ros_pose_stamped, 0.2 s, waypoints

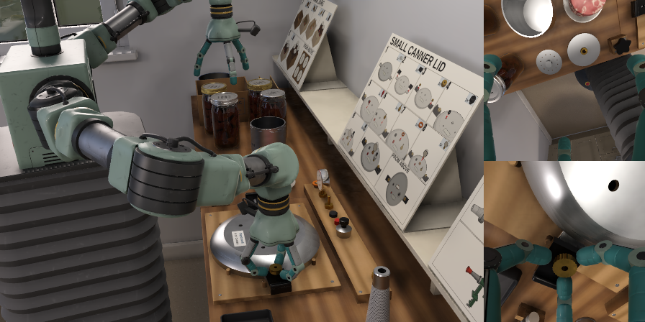R 398 -394 32, 0 0 -100, 100 -9 0, 31, tips 0 -24 133, 20 12 133, -20 12 132. L 459 160 299, 0 0 -100, 0 -100 0, 142, tips 0 82 147, 71 -41 147, -71 -41 147. Base. Camera 129 -1177 673, 24 87 -43, 96 -29 -5
right_pose: {position: {x: 0.3980, y: -0.3935, z: 0.0319}, orientation: {x: 0.738, y: 0.675, z: 0.000, w: 0.001}}
right_gripper: {position: 0.0306}
right_thumb: {thumb_x: 0.0000, thumb_y: -0.0238, thumb_z: 0.1329}
right_index: {index_x: 0.0198, index_y: 0.0116, index_z: 0.1326}
right_middle: {middle_x: -0.0199, middle_y: 0.0118, middle_z: 0.1323}
left_pose: {position: {x: 0.4591, y: 0.1602, z: 0.2987}, orientation: {x: -1.000, y: 0.000, z: 0.001, w: 0.001}}
left_gripper: {position: 0.1421}
left_thumb: {thumb_x: 0.0000, thumb_y: 0.0820, thumb_z: 0.1466}
left_index: {index_x: 0.0711, index_y: -0.0410, index_z: 0.1465}
left_middle: {middle_x: -0.0711, middle_y: -0.0410, middle_z: 0.1465}
base: {forward: 0.0000, left: 0.0000, turn_left: 0.000}

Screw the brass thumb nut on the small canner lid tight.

right_pose: {position: {x: 0.3977, y: -0.3927, z: 0.0324}, orientation: {x: 0.729, y: 0.684, z: 0.000, w: 0.000}}
right_gripper: {position: 0.0305}
right_thumb: {thumb_x: 0.0000, thumb_y: -0.0238, thumb_z: 0.1330}
right_index: {index_x: 0.0196, index_y: 0.0116, index_z: 0.1325}
right_middle: {middle_x: -0.0194, middle_y: 0.0113, middle_z: 0.1322}
left_pose: {position: {x: 0.4593, y: 0.1601, z: 0.2987}, orientation: {x: -1.000, y: 0.000, z: 0.001, w: 0.001}}
base: {forward: 0.0000, left: -0.0002, turn_left: 0.000}
